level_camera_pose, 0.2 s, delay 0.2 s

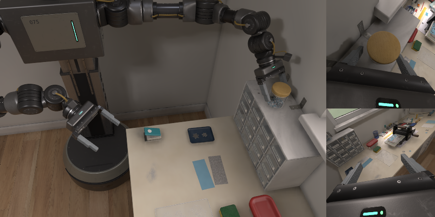R -187 744 515, 81 37 -45, -49 0 -87, 110. L 455 763 732, 37 74 -56, -83 0 -55, 95. Camera 1084, 1 76 65, 100 -1 0
R453686379581537455451500413110 L614691433537574444417500445095

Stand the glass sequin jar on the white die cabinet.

L605682439537574444417500445104
